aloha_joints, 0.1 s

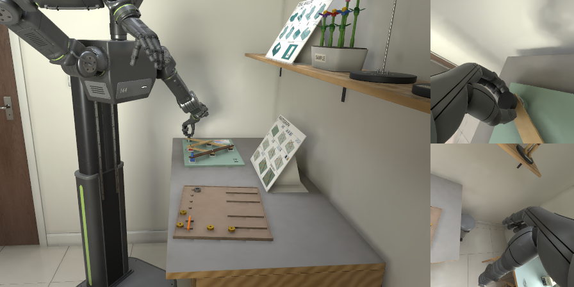R joints -2 123 23 116 -74 62 -140, 453 -305 582, 0 0 -100, 100 0 0, 81, tips 13 -10 103, 18 89 104, 3 90 105, -11 90 102, -24 88 86. L joints 12 38 123 47 -69 -65 79, -84 697 60, 0 0 -100, 100 -3 0, 26, tips 13 -18 105, 20 -57 105, 5 -56 106, -8 -33 54, -18 -33 49. Torso joints 916. Base. Camera 1067 -1019 657, -46 83 -30, 87 50 3
[0.207, 0.664, 2.155, 0.822, -1.197, -1.132, 1.382, 0.32, 0.013, -0.018, 0.105, 0.020, -0.057, 0.105, 0.005, -0.056, 0.106, -0.008, -0.033, 0.054, -0.018, -0.033, 0.049, -0.032, 2.138, 0.408, 2.027, -1.299, 1.085, -2.451, 1.00, 0.013, -0.010, 0.103, 0.018, 0.089, 0.104, 0.003, 0.090, 0.105, -0.011, 0.090, 0.102, -0.024, 0.088, 0.086, 0.916, 0.000, 0.000, 0.000]

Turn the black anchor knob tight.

[0.228, 0.499, 2.129, 1.106, -0.893, -0.915, 0.758, 0.12, 0.014, -0.032, 0.101, 0.019, -0.052, 0.104, 0.005, -0.049, 0.103, -0.008, -0.033, 0.052, -0.017, -0.033, 0.048, -0.031, 2.138, 0.408, 2.028, -1.299, 1.086, -2.451, 1.00, 0.013, -0.010, 0.103, 0.018, 0.089, 0.104, 0.003, 0.090, 0.105, -0.011, 0.090, 0.102, -0.024, 0.088, 0.086, 0.916, 0.000, 0.000, 0.000]
